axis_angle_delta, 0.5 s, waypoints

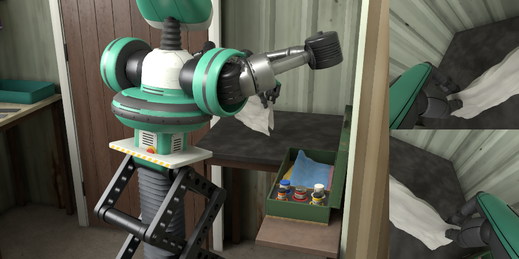R 454 -96 971, 11 -4 -99, 96 -25 11, 0, tips 15 38 126, 25 51 126, 7 53 125, -10 43 56, -22 42 51. L 517 79 972, 11 -3 -99, -91 40 -11, 0, tips 15 -39 125, 24 -52 125, 8 -53 126, -10 -43 56, -22 -42 51. Base. Camera -979 -988 1487, 71 62 -34, 65 -76 -3

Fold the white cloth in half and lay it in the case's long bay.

right thumb: 0.2 2.1 -0.8; index: -0.4 -1.0 -0.4; middle: -0.1 -0.8 -0.4; ring: 0.0 0.0 0.0; little: 0.1 -0.1 0.2
left position: 0.0 0.1 0.1; gripper: 0.0; thumb: 0.2 -2.0 -0.8; index: -0.2 0.8 -0.3; middle: -0.2 1.0 -0.5; ring: 0.0 0.0 0.0; little: 0.1 0.1 0.1
base: -0.6 0.7 -7.1
